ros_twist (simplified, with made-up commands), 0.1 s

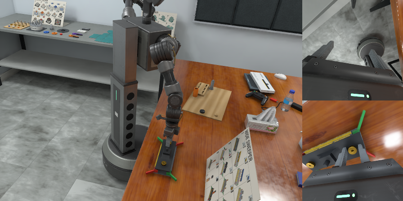R -171 -633 48, 0 0 -100, 83 56 0, 34. L 401 477 192, 0 0 -100, 0 -100 0, 110. Base. Camera -898 -1430 975, 50 69 -53, 83 -55 7

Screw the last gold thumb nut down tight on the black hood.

right_twist: {linear: {x: 0.000, y: -0.002, z: 0.004}, angular: {x: 0.00, y: 0.00, z: 1.93}}
right_gripper: {position: 0.034}
left_twist: {linear: {x: 0.000, y: 0.000, z: 0.000}, angular: {x: 0.00, y: 0.00, z: 0.00}}
left_gripper: {position: 0.110}
cmd_vel: {linear: {x: 0.000, y: 0.000}, angular: {z: 0.00}}
